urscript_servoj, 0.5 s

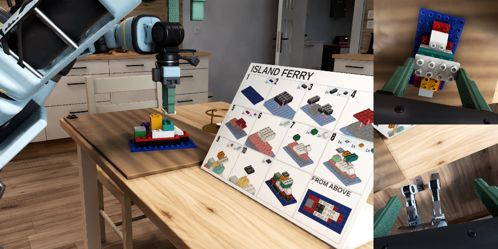R joints 167 39 -85 97 128 -115 68, 419 -199 371, 0 0 -100, 0 -100 0, 110. L joints 142 40 -95 105 103 -91 58, 508 175 128, 0 -1 -100, -12 -99 1, 63. Torso joints 263. Base. Camera 190 -823 341, 34 91 -25, 94 -35 0
servoj([2.9121, 0.6873, -1.4774, 1.6874, 2.2377, -2.0069, 1.1811]) # right
rq_move(0) # right
servoj([2.4738, 0.6949, -1.6666, 1.8392, 1.8042, -1.5914, 1.0178]) # left
rq_move(110) # left
set_torso([0.263])
set_base([0.000, 0.000, 0.0000])

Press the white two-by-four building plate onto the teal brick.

servoj([2.4298, 0.7103, -1.6837, 1.8736, 1.7585, -1.5544, 1.0326]) # left
rq_move(136) # left
set_base([0.000, 0.000, 0.0001])
